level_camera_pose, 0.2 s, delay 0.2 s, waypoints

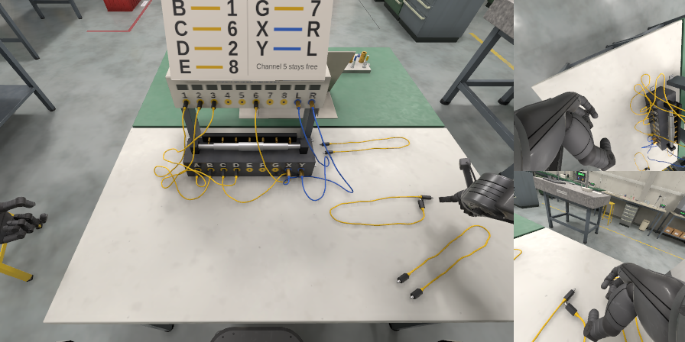R 531 565 333, -14 90 40, 99 13 5, 23, tips 13 15 91, 13 65 91, 5 37 62, -8 34 55, -18 33 50. L -437 441 234, 92 16 36, 17 -99 0, 23, tips 14 -15 91, 14 -64 92, 6 -37 62, -8 -34 55, -18 -33 50. Base. Head 0 53. Camera 677, 0 80 61, 100 0 0
R633641333486590540599513505023t500500500i500500500m500500500r500500500l500500500 L391610308592516536517401500023t500500500i500500500m500500500r500500500l500500500 B500500500 E500500

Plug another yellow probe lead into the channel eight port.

R633641333486590540599513505024t500500499 L391610308592516536517401500024t500501501r500500499 B493526500
